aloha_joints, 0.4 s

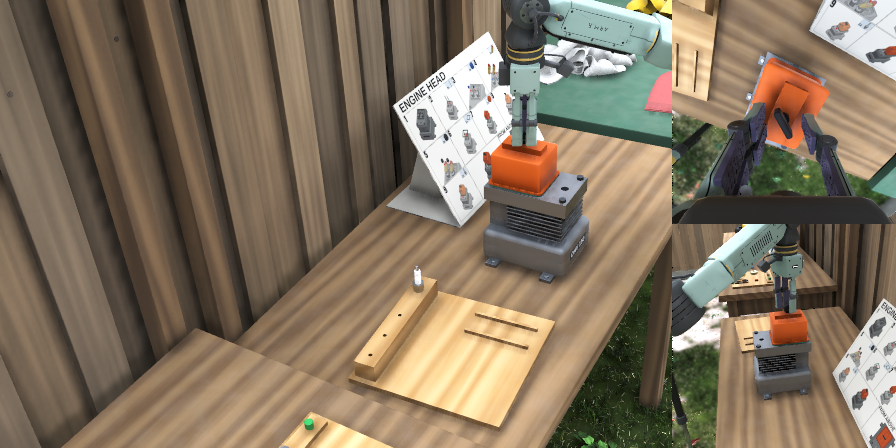R joints 47 106 -62 102 -67 112 -163, 656 54 274, 0 0 -100, 73 -68 0, 41. Torso joints 618. Base. Camera -441 1065 1088, 73 -39 -56, -53 -84 -11
[0.815, 1.850, -1.089, 1.783, -1.165, 1.956, -2.844, 0.34, 0.618, 0.000, 0.000, 0.000]

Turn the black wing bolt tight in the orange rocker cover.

[0.815, 1.849, -1.089, 1.783, -1.165, 1.956, -2.844, 0.00, 0.618, 0.000, 0.000, 0.000]
